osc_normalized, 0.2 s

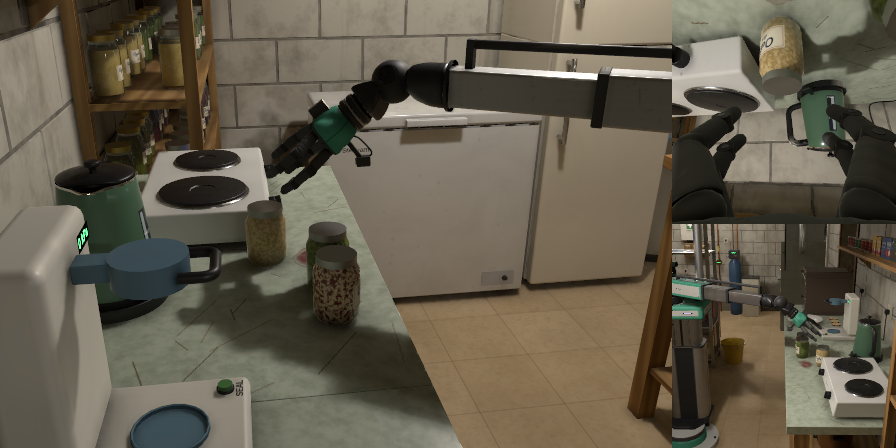R 537 899 1057, 10 78 -62, -99 12 0, 95, tips 18 -55 147, 18 55 146, -18 55 146, -18 -56 146. Camera -562 962 1400, 92 -13 -38, -15 -99 0

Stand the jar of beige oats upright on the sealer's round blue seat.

[0.000, 0.001, -0.135, -0.009, 0.001, 0.000, -0.51, 0.000, 0.000, 0.000, 0.000, 0.000, 0.000, 0.000, 0.000, 0.000, 0.000, 0.000, 0.000]
